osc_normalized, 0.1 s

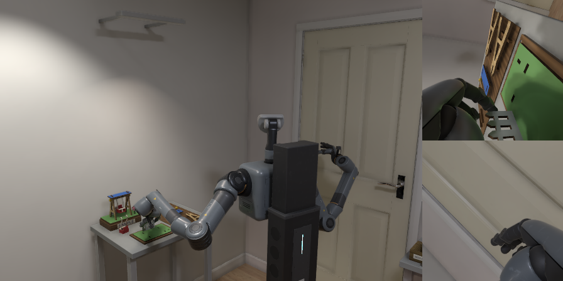R 243 -533 353, 94 35 3, 34 -92 20, 96, tips 17 -13 122, 29 106 124, 6 107 125, -18 107 121. L 426 482 45, 65 16 -75, -33 94 -9, 43, tips 15 -6 123, 27 -86 125, 6 -45 64, -13 -42 57. Base. Camera -1170 1047 776, 85 -50 -18, -51 -86 0

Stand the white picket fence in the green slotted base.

[0.000, 0.000, 0.000, 0.000, 0.000, 0.000, -1.00, 0.000, 0.000, 0.000, 0.000, 0.000, 0.000, 0.000, 0.000, 0.000, 0.000, 0.000, 0.000, 0.002, 0.002, -0.013, 0.000, 0.000, 0.000, 0.42, 0.000, 0.000, 0.000, 0.000, 0.000, 0.000, 0.000, 0.000, 0.000, 0.000, 0.000, 0.000, 0.000, 0.000, 0.000]
